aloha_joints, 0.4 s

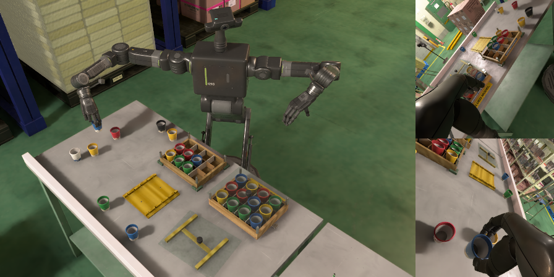R joints 76 99 -74 79 124 -70 -62, 348 -596 982, 0 -1 -100, 80 60 0, 42, tips 15 18 124, 23 75 125, 6 75 125, -10 41 60, -21 40 55. L joints -12 92 41 103 123 -87 -40, 351 398 1118, 0 1 -100, -50 87 1, 96, tips 15 12 123, 21 -106 124, 4 -106 125, -13 -107 122, -28 -104 102. Torso joints 283. Base. Camera 1808 300 2265, -73 -16 -66, -18 98 -4
[-0.203, 1.609, 0.707, 1.793, 2.149, -1.520, -0.692, 1.00, 0.015, 0.012, 0.123, 0.021, -0.106, 0.124, 0.004, -0.106, 0.125, -0.013, -0.107, 0.122, -0.028, -0.104, 0.102, 1.323, 1.726, -1.288, 1.381, 2.170, -1.222, -1.078, 0.43, 0.015, 0.018, 0.124, 0.023, 0.075, 0.125, 0.006, 0.075, 0.125, -0.010, 0.041, 0.060, -0.021, 0.040, 0.055, 0.283, 0.000, 0.000, 0.000]

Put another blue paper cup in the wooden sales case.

[-0.201, 1.610, 0.708, 1.793, 2.150, -1.521, -0.691, 1.00, 0.015, 0.012, 0.123, 0.021, -0.106, 0.124, 0.004, -0.106, 0.125, -0.013, -0.107, 0.122, -0.028, -0.104, 0.102, 1.300, 1.766, -1.217, 1.749, 2.119, -1.152, -0.876, 0.28, 0.015, 0.023, 0.124, 0.023, 0.072, 0.125, 0.006, 0.073, 0.124, -0.010, 0.041, 0.061, -0.021, 0.040, 0.055, 0.283, 0.000, 0.000, 0.000]
